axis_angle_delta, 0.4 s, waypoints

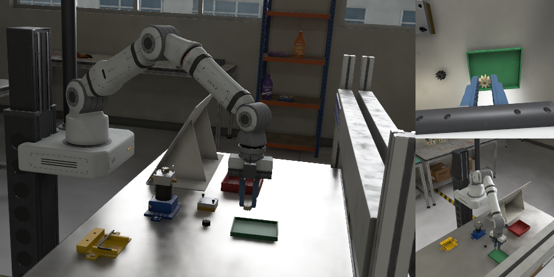R 658 -342 874, 1 -1 -100, 100 6 1, 20. Base. Camera 761 -1538 1349, -17 95 -25, 98 19 5

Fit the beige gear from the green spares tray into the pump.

position: -13.8 1.9 6.9; rotation: 0.05 0.04 -1.00 7.2; gripper: 0.0
